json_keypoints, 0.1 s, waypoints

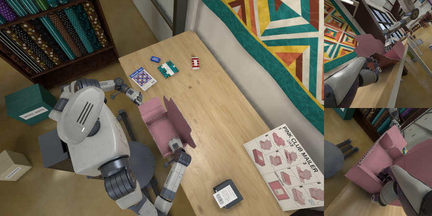R 373 -123 819, 18 -1 -98, -6 100 -2, 46, tips 15 17 124, 21 77 125, 4 77 125, -13 78 121, -28 79 110. L 292 252 835, 33 -58 -74, -35 65 -67, 0, tips 33 -78 94, 28 -108 122, 5 -41 64, -10 -38 58, -22 -37 55. Base. Camera 217 -314 2021, 15 37 -92, 90 -43 -2
{"right": {"points": [351.5, -121.9, 937.5, 375.1, -155.9, 820.2, 371.3, -90.5, 818.8], "thumb": [15.3, 16.6, 124.5], "index": [21.3, 77.2, 125.2], "middle": [4.0, 77.1, 125.1], "ring": [-12.8, 77.5, 121.2], "little": [-27.8, 79.5, 109.6]}, "left": {"points": [252.3, 322.2, 923.6, 288.2, 258.6, 827.9, 295.3, 245.5, 841.3], "thumb": [33.1, -78.3, 94.2], "index": [28.5, -108.1, 122.1], "middle": [5.2, -40.7, 64.3], "ring": [-10.0, -37.5, 58.5], "little": [-22.2, -37.2, 54.6]}, "base": [0.0, 0.0, 0.000]}

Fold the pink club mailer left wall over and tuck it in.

{"right": {"points": [351.2, -120.2, 926.7, 373.9, -148.1, 809.5, 371.1, -97.5, 807.8], "thumb": [15.8, 24.1, 124.2], "index": [20.6, 76.1, 125.1], "middle": [4.1, 76.3, 125.0], "ring": [-12.7, 77.7, 121.1], "little": [-27.7, 79.7, 109.6]}, "left": {"points": [288.3, 307.7, 949.6, 311.7, 246.3, 848.7, 317.1, 231.4, 861.0], "thumb": [33.0, -77.8, 95.1], "index": [28.6, -110.6, 121.0], "middle": [5.2, -40.7, 64.2], "ring": [-10.0, -37.6, 58.4], "little": [-21.8, -36.9, 55.0]}}
